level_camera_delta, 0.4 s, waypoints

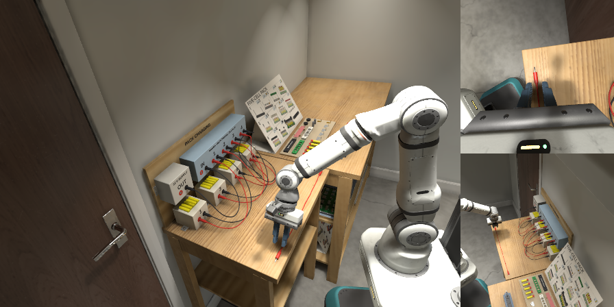R 73 766 613, -19 94 -28, -83 0 55, 21. Base. Camera 821, -7 55 83, 99 12 0

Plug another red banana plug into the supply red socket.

R494541485500494500500 B500500500
